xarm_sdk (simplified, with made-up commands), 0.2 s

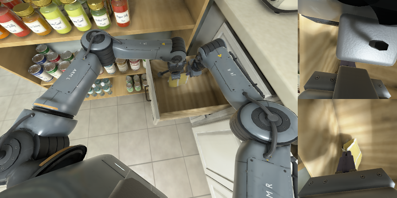R 693 13 612, 28 14 -95, -74 -61 -30, 3. L 634 85 605, 40 -3 -92, -75 -59 -31, 3. Base. Head 31 69. Camera 208 29 1173, 31 19 -93, 52 -85 0
right.set_servo_cartesian([692.5, 13.0, 611.5, -162.2, -3.7, -51.7])
right.set_gripper_position(23)
left.set_servo_cartesian([634.2, 85.2, 605.3, -161.6, -14.6, -56.6])
left.set_gripper_position(30)
base.move(0.0, 0.0, 0.0)
head.move(31.4, 68.8)

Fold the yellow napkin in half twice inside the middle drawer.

right.set_servo_cartesian([707.3, 25.4, 607.2, -158.2, -3.7, -52.0])
right.set_gripper_position(0)
left.set_servo_cartesian([649.6, 98.2, 600.9, -157.9, -14.2, -57.5])
left.set_gripper_position(0)
